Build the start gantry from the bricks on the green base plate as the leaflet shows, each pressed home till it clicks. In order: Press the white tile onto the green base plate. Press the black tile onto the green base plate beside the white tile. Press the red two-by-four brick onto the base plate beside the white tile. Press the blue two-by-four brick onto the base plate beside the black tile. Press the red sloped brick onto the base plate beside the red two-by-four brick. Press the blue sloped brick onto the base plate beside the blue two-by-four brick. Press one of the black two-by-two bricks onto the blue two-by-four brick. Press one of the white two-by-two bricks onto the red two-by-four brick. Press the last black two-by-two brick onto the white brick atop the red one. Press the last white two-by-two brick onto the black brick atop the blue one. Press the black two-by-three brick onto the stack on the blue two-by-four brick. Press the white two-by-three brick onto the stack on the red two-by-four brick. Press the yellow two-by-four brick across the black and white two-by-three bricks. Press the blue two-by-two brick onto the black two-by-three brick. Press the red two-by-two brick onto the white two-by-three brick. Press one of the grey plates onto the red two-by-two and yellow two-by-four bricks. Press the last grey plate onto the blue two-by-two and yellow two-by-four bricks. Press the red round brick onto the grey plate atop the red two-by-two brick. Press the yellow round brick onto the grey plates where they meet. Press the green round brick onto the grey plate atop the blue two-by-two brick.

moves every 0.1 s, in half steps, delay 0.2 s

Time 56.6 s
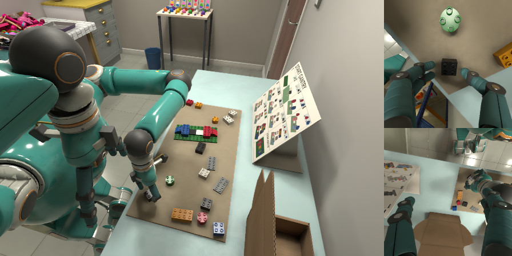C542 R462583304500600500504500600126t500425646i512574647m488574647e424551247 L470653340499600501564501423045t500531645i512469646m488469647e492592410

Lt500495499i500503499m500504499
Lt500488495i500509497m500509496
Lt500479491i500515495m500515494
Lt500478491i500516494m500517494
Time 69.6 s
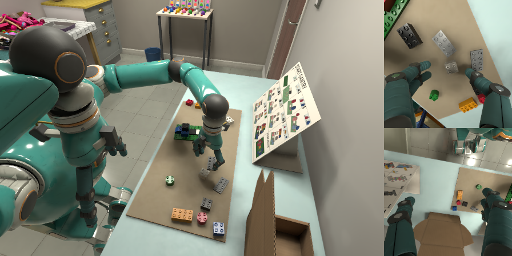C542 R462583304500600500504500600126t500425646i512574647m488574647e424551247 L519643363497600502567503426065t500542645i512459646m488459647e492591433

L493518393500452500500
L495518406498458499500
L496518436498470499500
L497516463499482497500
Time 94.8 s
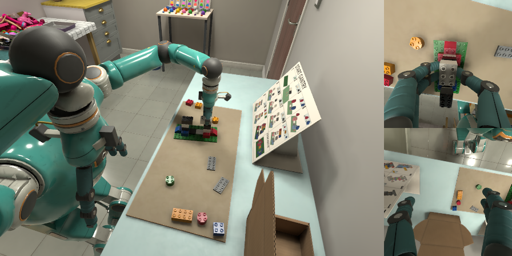C542 R462583304500600500504500600126t500425646i512574647m488574647e423551247 L522638418500600504492504400025t500522644i512479646m488479646e475589473

L500512500
L500518500
L499522502
L499524502
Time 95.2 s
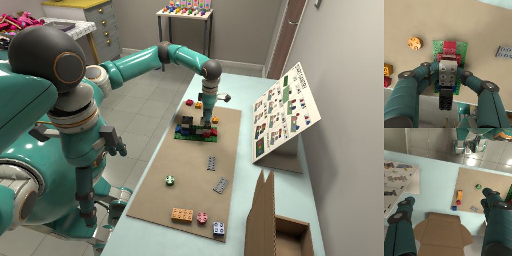C542 R462583304500600500504500600126t500425646i512574647m488574647e423551247 L522640418501600504492504400025t500521644i512479646m488479646e475590473

L499522502
L499522502
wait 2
L499510502t500489497i500509498m500509498
L499502502t500501500i500501500m500501500
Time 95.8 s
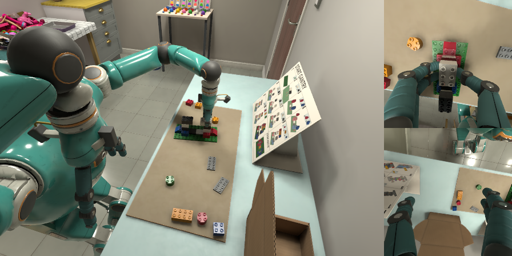C542 R462583304500600500504500600126t500425646i512574647m488574647e423551247 L522641418501600504492504400025t500521644i512479646m488479646e475591474

L499500502t500501500i500499500m500499500
L499498502t500502500i500497500m500497500
L500486500t500503500i500496500m500496500
L499474496t500508500i500491500m500492500
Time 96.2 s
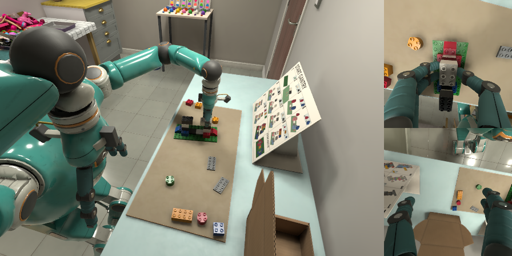C542 R462583304500600500504500600126t500425646i512574647m488574647e423551247 L522640418500600504491504400029t500524645i512478646m488477646e475590473

L493464470t500517500i500484500m500484500
L485462443t500515501i500485500
L478474419500502500500i500490500m500490500e533484452
L476488406e536488442
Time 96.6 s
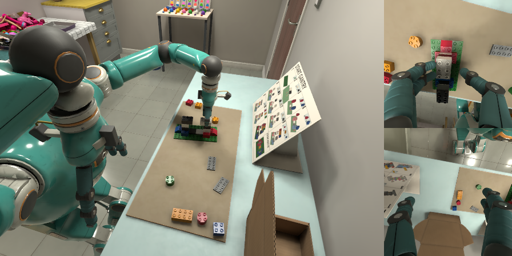C542 R462583305500600500504500600126t500425646i512574647m488574647e423551247 L521634414500600504492504400052t500535645i512466647m488466647e476589472

L476502400m500498500
L475508397499502502500
L474512399
L474514399498502499500
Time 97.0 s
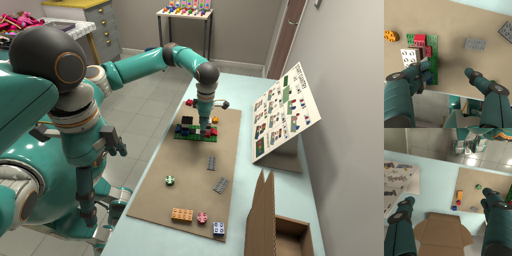C542 R462583304500600500504500600126t500425646i512574647m488574647e424551247 L516632394500600504491504401064t500541646i512460647m488460646e484587460

L474516399
L474518399
L476520400500502500500
L476522400
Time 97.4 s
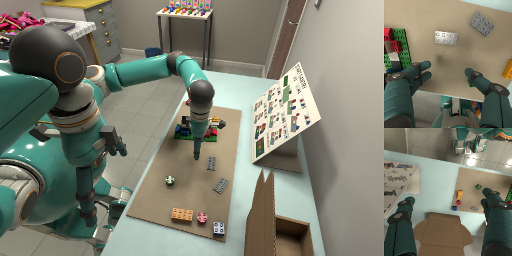C542 R462583305500600500504500600126t500425646i512574647m488574647e424551247 L510636372500600504489504401065t500542646i512460647m488460646e490588443

L475522402498502499500
L473524401
L475524402498502499500
L475526403
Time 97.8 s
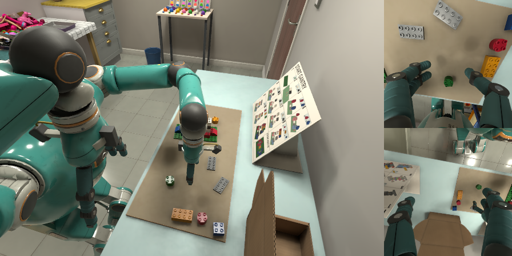C542 R462583304500600500504500600126t500425646i512574647m488574647e424551247 L505640350500600503488503401065t500542646i512460647m488460646e493590423

L477526408
L480524418
L486522441498502499500
L490520465
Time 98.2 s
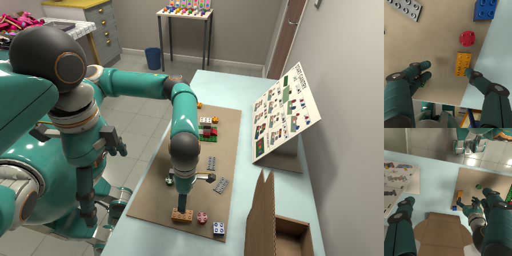C542 R462583304500600500504500600126t500425646i512574647m488574647e424551247 L500646329500600503487503401065t500542646i512460647m488460646e491593403

L498512487
hold
L500500500
hold
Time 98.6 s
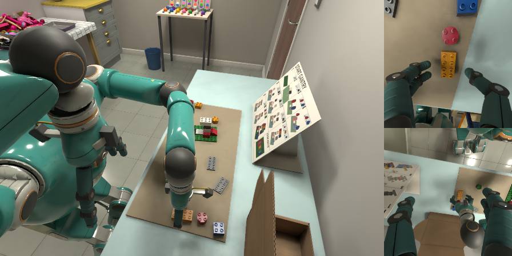C542 R462583304500600500504500600126t500425646i512574647m488574647e424551247 L498649323500600503486503401065t500542646i512460647m488460646e488594394

hold
L502500501 B500501498
L503500503500498500500 B500502495
L504500506500496500500 B501504492
L506500508500494500500 B501505489
L507500511500494500500 B501507486
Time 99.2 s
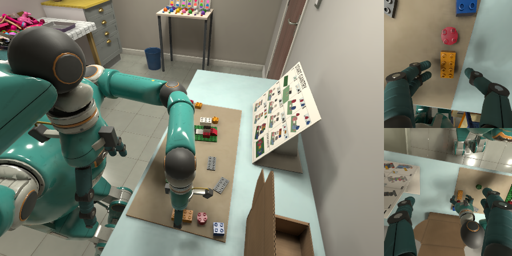C542 R462583304500600500504500600126t500425646i512574647m488574647e423551247 L498649322500600503486503401065t500542646i512460647m488460646e489594394

L507500511500494500500 B501508484
L507500511500494500500 B501509481
L508500513500492500500 B501509479
L510500514500490500500 B501510478
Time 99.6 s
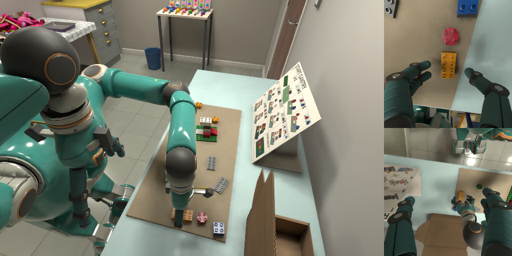C542 R460583304500600500508500600126t500425646i512574647m488574647e419551248 L498649323500600503487503401065t500542646i512460647m488460646e491594395

L510500514500490500500 B501511478
L510500514500492500500 B502511478
L510500514500492500500 B502510478
L511500512500492500500 B501510479
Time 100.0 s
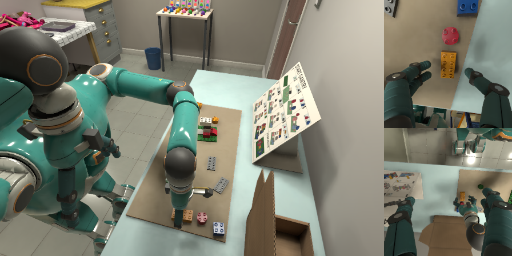C542 R456583304500600500515500599126t500425646i512574647m488574647e412551251 L498649323500600503487503401065t500542646i512460647m488460646e495595395

L507500511500492500500 B501509481
L505498510500492500500 B501508482
L508500509500494500500 B501507484
L508502507500496500500 B501506487
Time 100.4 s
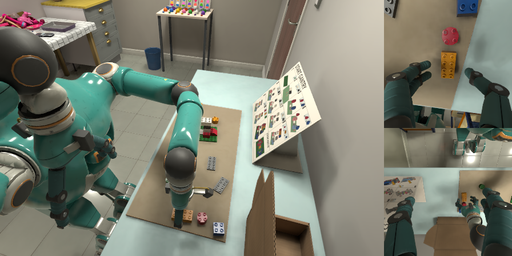C542 R453583304500600500521500598126t500425646i512574647m488574647e405551254 L498649323500600502487502401065t500542646i512460647m488460646e498595395

L504500506500496500500 B501505490
L503500505 B500503494
B500502497
hold
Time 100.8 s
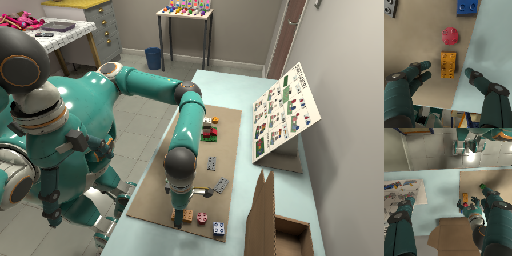C542 R451583304500600500525500597126t500425646i512574647m488574647e401551256 L498649322500600502487502401065t500542646i512460647m488460646e501595395

hold
L500514500t500498500i500502500m500502500
L498528499t500490500i500510500m500510500
L496534499t500488500i500512500m500512500
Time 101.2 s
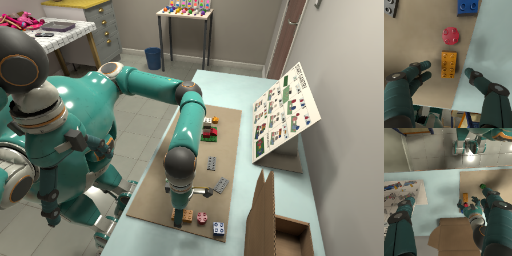C542 R451583304500600500525500597126t500425646i512574647m488574647e401551256 L498649323500600502486502401065t500542646i512460647m488460646e501595395

L498528499t500488500i500512500m500512500
L500516500t500488500i500512500m500512500
L500506500t500487500i500512500m500512500
Lt500497500i500501500m500501500
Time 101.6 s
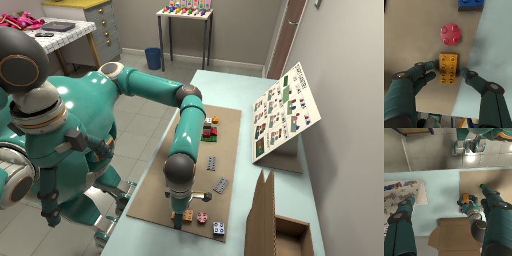C542 R451583304500600500525500597126t500425646i512574647m488574647e401551256 L498655323500600502486502401043t500531646i512470647m488470647e501598395

Lt500493498i500505499m500504499
Lt500485494i500511496m500511496
Lt500477490i500519494m500518494
L500498500i500518493
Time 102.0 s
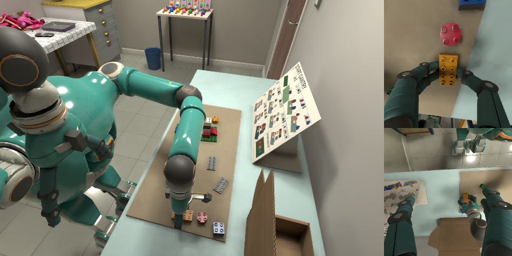C542 R451583304500600500525500597126t500425646i512574647m488574647e401551256 L498656323500600502486502401029t500523646i512476647m488476647e501598395

L500486500t500478491i500519494m500519494
L501472504
L504460527500498500500
L508454553
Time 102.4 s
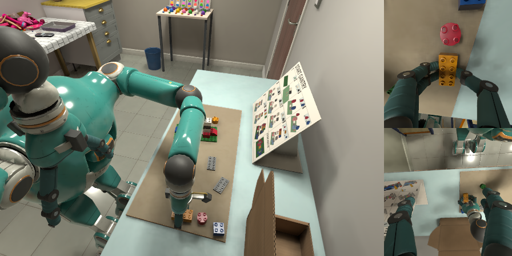C542 R451583304500600500525500597126t500425646i512574647m488574647e401551256 L498655323500600502486502401025t500521645i512478646m488478646e501598395

L510458579
L511468594502500501500
L513472601
L514474599502498501500
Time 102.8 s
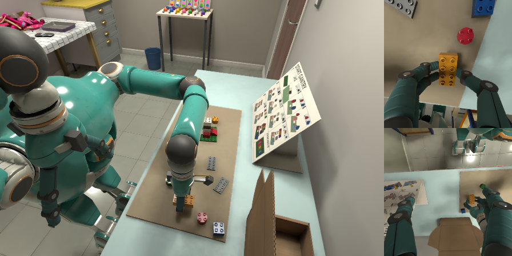C542 R451583304500600500525500597126t500425646i512574647m488574647e401551256 L499646333501600502487502401025t500521645i512478646m488478646e505593405

L514476599
L513476601
L513478601
L513480601
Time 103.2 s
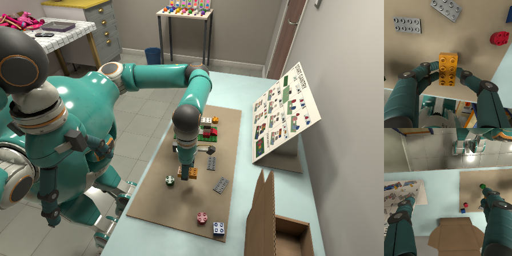C542 R451583304500600500525500597126t500425646i512574647m488574647e401551256 L502640355501600503488503401025t500521645i512478646m488478646e509591426

L514482599502498501500
L513484601
L513484601e470486600
L513486601e460486596
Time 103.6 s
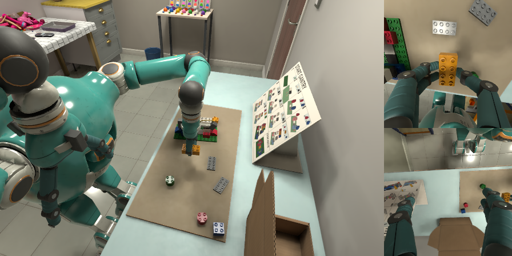C542 R451583304500600500525500597126t500425646i512574647m488574647e401551256 L505636377501600503489503401025t500521645i512478646m488478646e507589448

L513486601502498501500e453484592
L514490599
L513494595
L512500586
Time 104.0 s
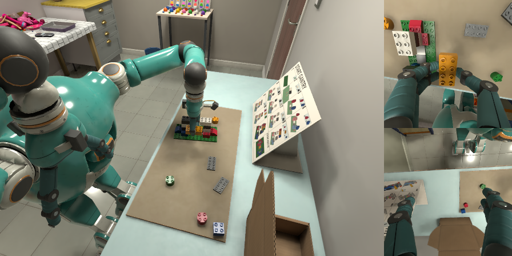C542 R451583304500600500525500597126t500425646i512574647m488574647e401551256 L508633399501600504490504401025t500521645i512478646m488478646e498586469

L509506564
L504506539
L503506518502498501500
L501506504
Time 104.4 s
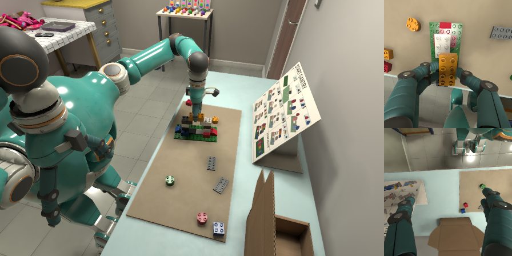C542 R451583304500600500525500597126t500425646i512574647m488574647e401551256 L510632417501600504490504401025t500521645i512478646m488478646e487585485

L500506500
hold
hold
hold
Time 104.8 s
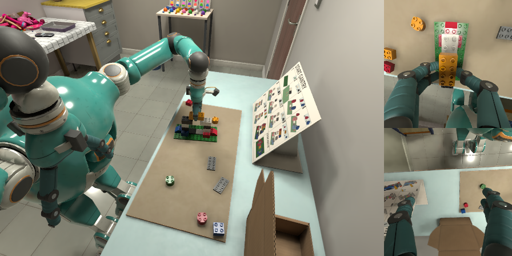C542 R451583304500600500525500597126t500425646i512574647m488574647e401551256 L510633419500600505491505401025t500521645i512478646m488478646e485585486

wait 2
L503502499
L503506499
L500508500
L500512500
L500518500
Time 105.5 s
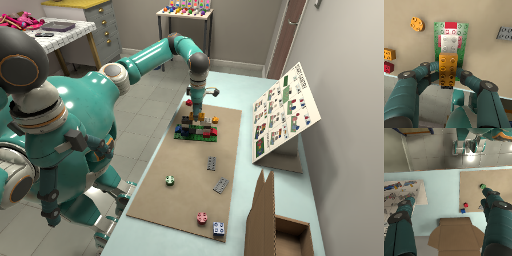C542 R451583304500600500525500597126t500425646i512574647m488574647e401551256 L510634419500600505491505401025t500521645i512478646m488478646e486585486

L499522502500500500500
L499524502
hold
hold
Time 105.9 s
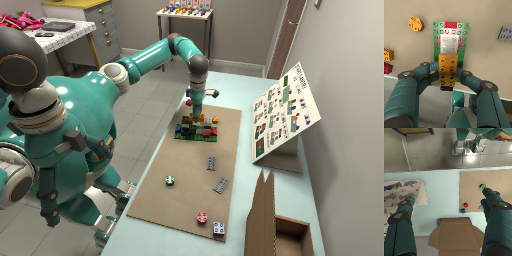C542 R451583304500600500525500597126t500425646i512574647m488574647e401551256 L510635419501600504491504401025t500521645i512478646m488478646e486585486

hold
L499512502t500489496i500509497m500509497
L499502502t500499500i500501500m500501500
L499500502t500501500i500499500m500499500
L499498502500500500500t500502500i500497500m500498500
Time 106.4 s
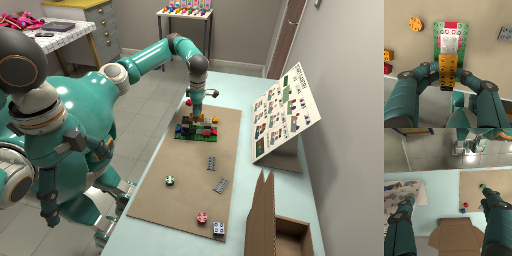C542 R451583304500600500525500597126t500425646i512574647m488574647e401551256 L510635419501600504491504401026t500521645i512478646m488478646e485585486

L499488502t500503500i500496500m500496500
L501474496500502500500t500507500i500494500m500493500
L504462474500510500500t500507500m500495500e521490473
L507460447500522500500t500505500e539488452
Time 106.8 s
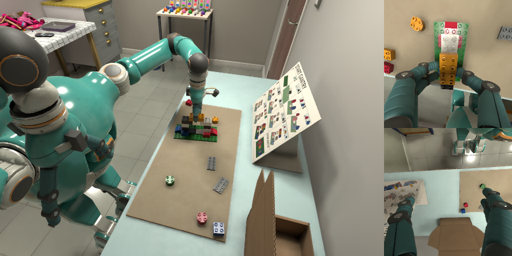C542 R451583304500600500525500597126t500425646i512574647m488574647e401551256 L510634419501600504491505401033t500525645i512474647m488475646e485585486

L511476415499534502500
L516496394499544502500
L517510383500548500500
L515514383498548499500e554514393
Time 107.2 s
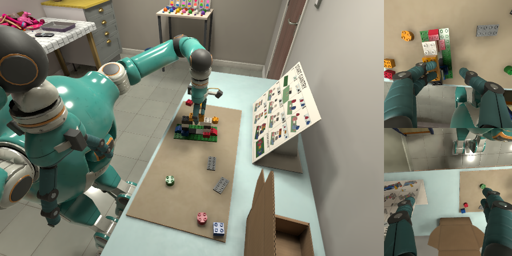C542 R451583304500600500525500597126t500425646i512574647m488574647e401551256 L512627406501600504471504404043t500531645i512470647m488471646e493584477

L515518383497548501500e540496395
L516520385497548501500e530494396
L516522385498546499500
L515526383498546499500
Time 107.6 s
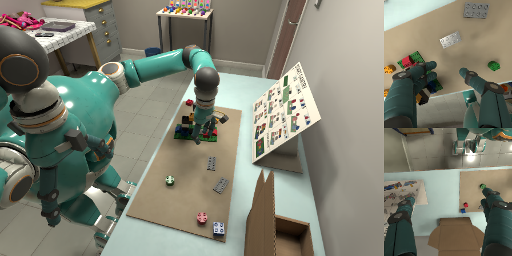C542 R451583304500600500525500597126t500425646i512574647m488574647e401551256 L516630380501600503439503421043t500531645i512470647m488471646e505586453

L516524385498546499500
L516526385498548499500
L516528385498548499500
L516532385498548499500
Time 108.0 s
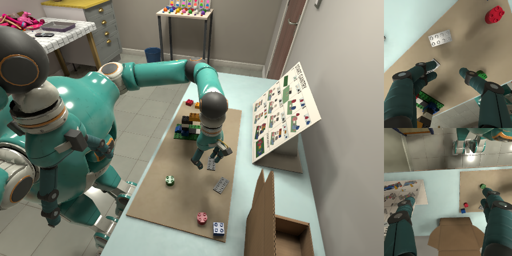C542 R451583304500600500525500597126t500425646i512574647m488574647e401551256 L519636355501600502416502446043t500531645i512470647m488471646e509589429

L516532385497546497500
L516532387497544497500
L514530397498542499500
L514526412498536499500
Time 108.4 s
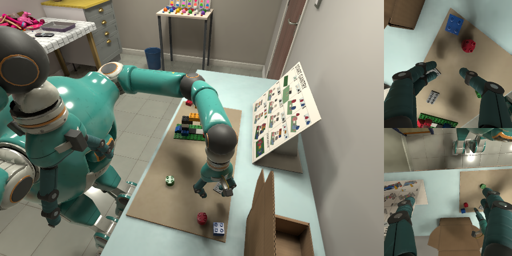C542 R451583304500600500525500597126t500425646i512574647m488574647e401551256 L523643330502600501402502479043t500531645i512470647m488471646e505592405

L512522437499526497500
L507520465499514497500
L505512485498506499500
L503506497498502499500
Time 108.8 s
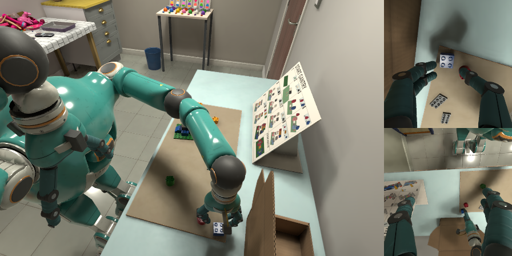C542 R451583304500600500525500597126t500425646i512574647m488574647e401551256 L525648314502600501400502502043t500531645i512470647m488471646e493594382

hold
hold
L500510500
L499522502t500499500i500501500
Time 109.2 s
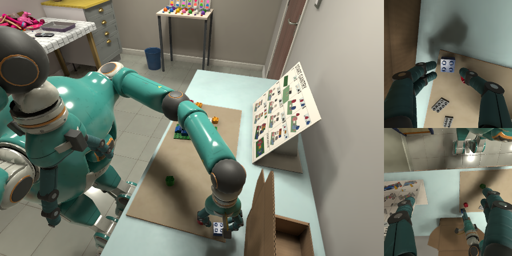C542 R451583304500600500525500597126t500425646i512574647m488574647e401551256 L526650313503600500400503504043t500531645i512470647m488471646e492595380

L501526503
L501524503
L500520500
L500514500
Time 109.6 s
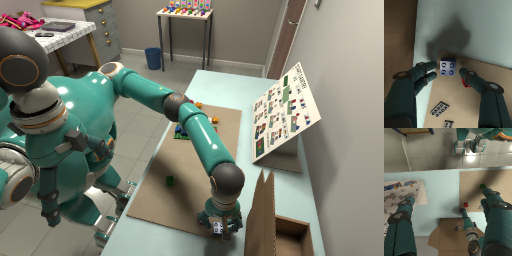C542 R451583304500600500525500597126t500425646i512574647m488574647e401551256 L526654313503600500400503504042t500530645i512471647m488471646e493597381

hold
L500502500
hold
hold
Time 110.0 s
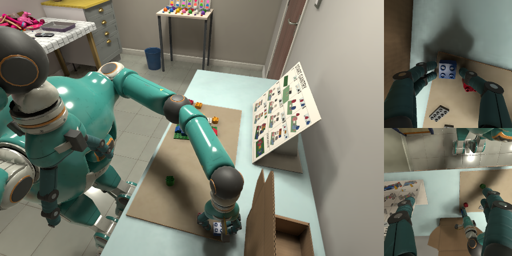C542 R451583304500600500525500597126t500425646i512574647m488574647e401551256 L526656313503600500400503504042t500530645i512471647m488471646e493599381

Lt500492500i500508500m500508500
Lt500489500i500512500m500511500
L500502500t500489500i500511500m500511500
Lt500497499i500502499m500502499
Lt500490496i500508497m500507498
L500502500t500481492i500514494m500514495
Lt500478490i500517493m500517494
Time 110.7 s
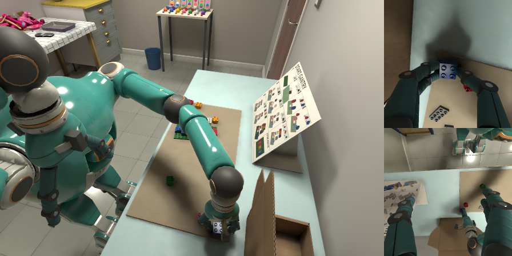C542 R451583304500600500525500597126t500425646i512574647m488574647e401551256 L526656313503600500400503504028t500523646i512478647m488478647e493599381

Lt500477491i500519494m500518494
Li500518494
Lt500478491
hold
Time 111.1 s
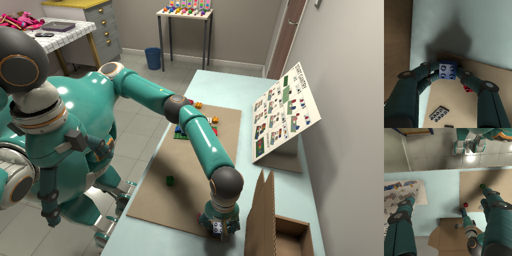C542 R451583304500600500525500597126t500425646i512574647m488574647e401551256 L526657313503600500400503504025t500521645i512479646m488478646e493599381

hold
L500486500
L498470506500498500500
L493456527500488500500
L487450553500478500500
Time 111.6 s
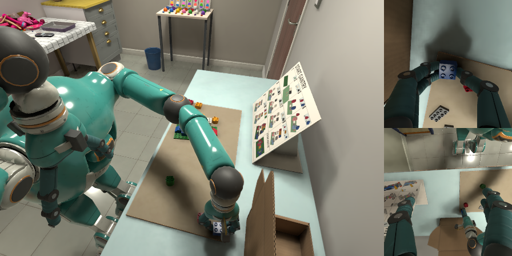C542 R451583304500600500525500597126t500425646i512574647m488574647e401551256 L526656313503600500400503504025t500521645i512479646m488478646e493598381

L482454580499468502500
L477464598501462503500
L474470607501458503500
L470470612501454503500
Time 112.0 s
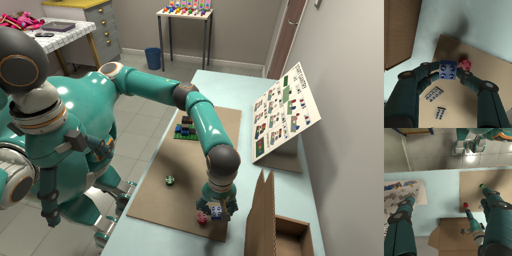C542 R451583304500600500525500597126t500425646i512574647m488574647e401551256 L523646324503600500401503489025t500521645i512479646m488478646e501593395

L469470614502452501500
L471470615502452501500
L471472615501454503500
L471472615501454503500
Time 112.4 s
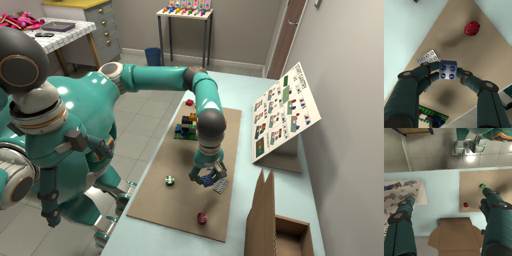C542 R451583304500600500525500597126t500425646i512574647m488574647e401551256 L517639347503600501410503457025t500521645i512479646m488478646e508591420

L471476615501452503500e486478609
L471478615501452503500e476476608
L472478617502452501500e467478609
L473480615502454501500e457478608
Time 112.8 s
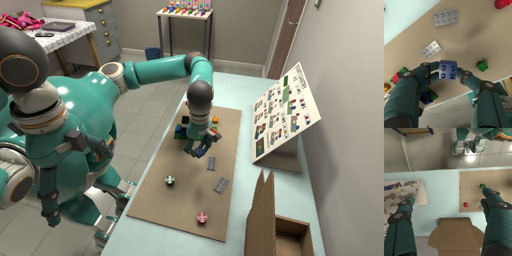C542 R451583304500600500525500597126t500425646i512574647m488574647e401551256 L511633372502600501430503429025t500521645i512479646m488478646e507587444

L471482617502452501500
L471482615502452501500
L474488607502456501500
L475496595501460503500
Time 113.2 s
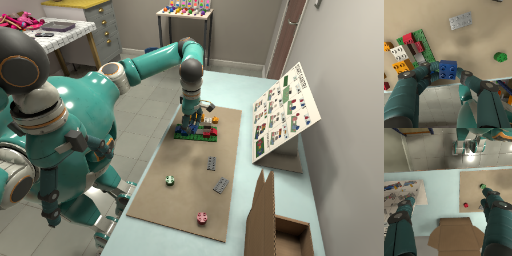C542 R451583304500600500525500597126t500425646i512574647m488574647e401551256 L504629397502600503459503409025t500521645i512479646m488478646e498582469

L483502572501470503500
L490506545502482501500
L495506522502492501500
L500506506
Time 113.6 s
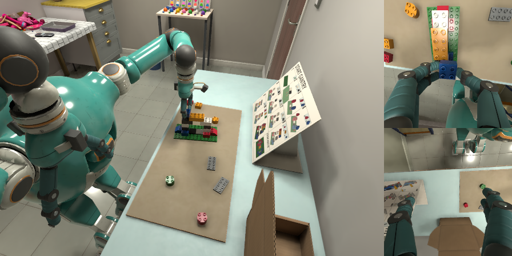C542 R451583304500600500525500597126t500425646i512574647m488574647e401551256 L499627418501600503487503401025t500521645i512479646m488478646e483580487

L500504500
hold
hold
hold
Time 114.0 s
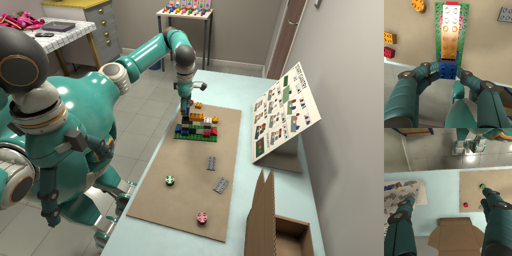C542 R451583304500600500525500597126t500425646i512574647m488574647e401551256 L498628420500600504490504401025t500521645i512479646m488478646e480580490

hold
L500508500501498498500
L499516502
L499518502501498498500
L500518500
L503516499
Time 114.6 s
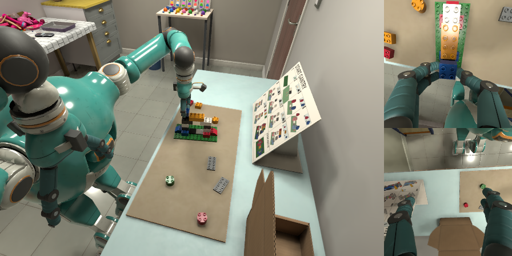C542 R451583304500600500525500597126t500425646i512574647m488574647e401551256 L498630420501600504491505400025t500521645i512479646m488478646e480580490

L503514499
L502510501
L500510500
L500514500
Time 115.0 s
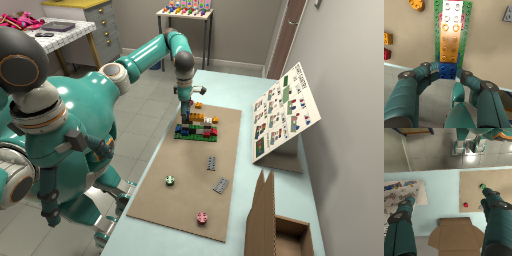C542 R451583304500600500525500597126t500425646i512574647m488574647e401551256 L498633420501600505492505400025t500521645i512479646m488478646e481581490

L500518500
L500522500
L499522502
hold
